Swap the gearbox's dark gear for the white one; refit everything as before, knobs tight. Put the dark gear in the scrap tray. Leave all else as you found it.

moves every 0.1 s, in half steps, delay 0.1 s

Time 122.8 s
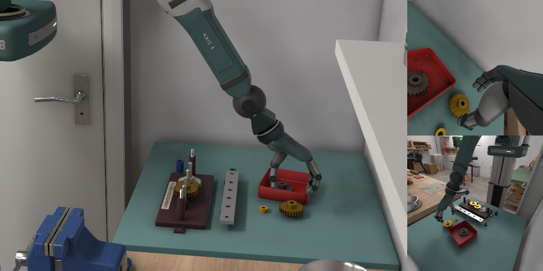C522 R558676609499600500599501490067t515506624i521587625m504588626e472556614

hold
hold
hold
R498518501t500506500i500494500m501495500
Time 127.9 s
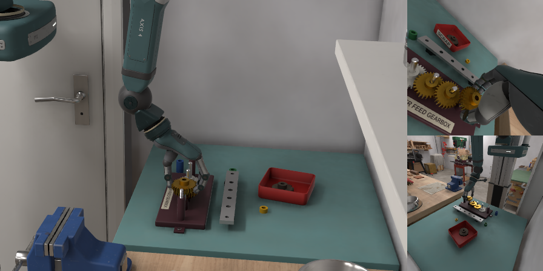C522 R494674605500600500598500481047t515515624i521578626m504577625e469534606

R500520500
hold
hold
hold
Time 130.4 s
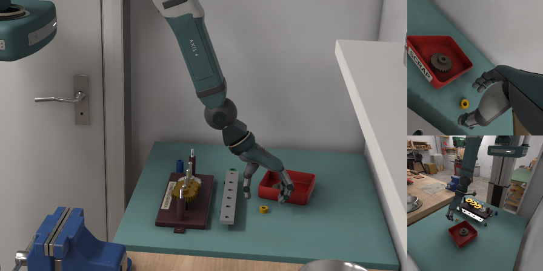C522 R542683612500600500600500491064t515507625i521586626m504587625e472551614

hold
R500502500t501504500i500497500m500495500
R500514500
R499528498t500504500i500497500m500495500
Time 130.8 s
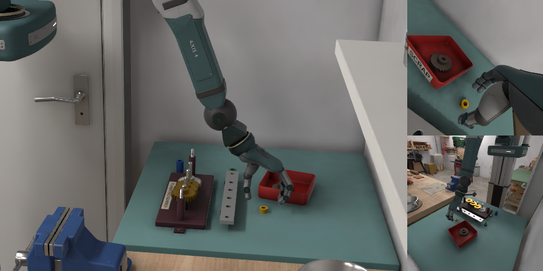C522 R542683612500600500600500491060t515509625i521585626m504584625e472552614

R499534498t500504500i500496500m500495500
R500530500t500504500m500495500
R498518501t500504500i500496500m500495500
Rt500504500i500495500m500495500
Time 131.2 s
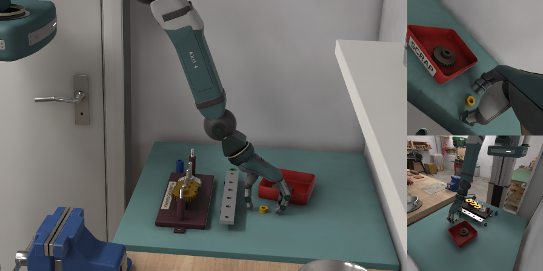C522 R542689612500600500600500491050t515514625i521581626m504578626e472558614

Rt500504500i500494500m500495500
Rt500504500i500494500m500495500
Rt500504500i500494500m500495500
Rt500505500i500493500m500495500
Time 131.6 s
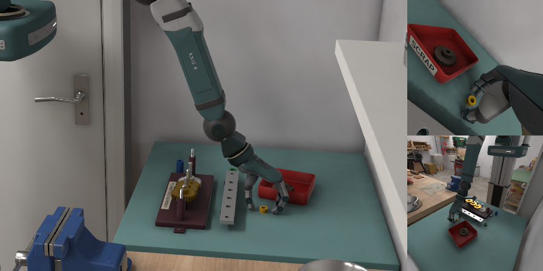C522 R541690612500600500600500491039t515518625i521574626m504572626e472559614

Rt500505500i500493500m500494500
Rt500505500i500493500m500494500
Rt500505500i500493500m500494500
Rt500505500i500493500m500494500
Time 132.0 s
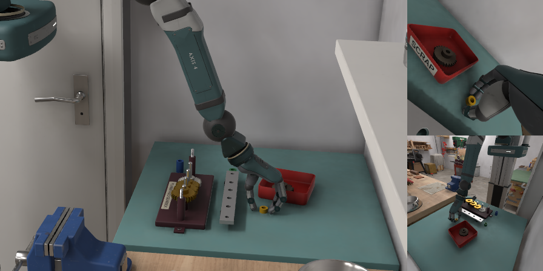C522 R541690612500600500600500491026t515524625i521566626m504564626e472559614

Rt500505500i500492500m500494500
Rt500506500i500492499m500494500
Rt500506500i500491499m500494500
Rt500502499i500496499m500499499
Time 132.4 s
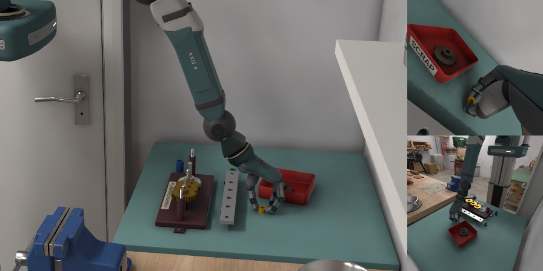C522 R541690612500600500600500491014t516529625i521558626m504558626e472559614

Rt500507498i499495498m501498498
Rt501513496i499493497m501497498
Rt501516495i499491496m500496498
R502500499
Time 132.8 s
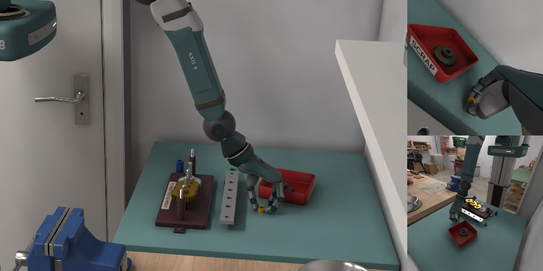C522 R541690612500600500600500491012t515530624i521556626m504557625e472559614

Rt501512497i500493497
R500498500t501509498i500494498
R500484500
R500466500
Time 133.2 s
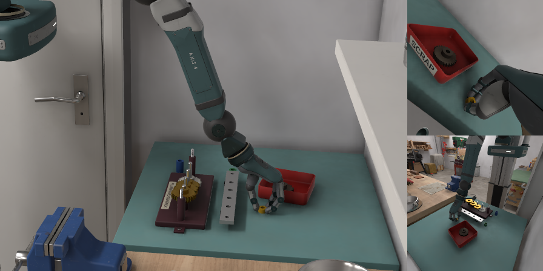C522 R541689612500600500600500491012t515530624i522556625m504557625e472559614

R494442501m501497499
R482426501
R461422504
R438430505t501512497i499493498m500495498
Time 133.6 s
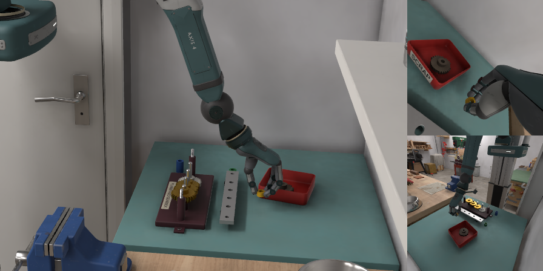C522 R539677612501600500600499491012t515530624i522556625m504558626e472547614

R417450508t501513496i499492497
R407470510t502514496i499491497
R400486511501500502500
R399496509
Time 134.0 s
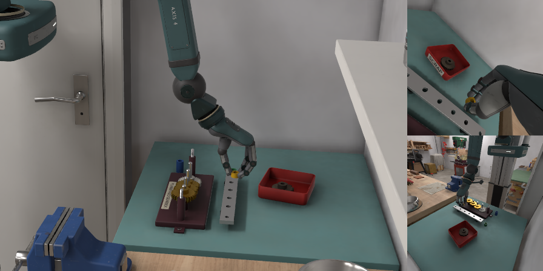C522 R521667614501600500600499491011t515531624i522556626m504557625e469531615

R398502510
R400502511
R417500508
R438500505
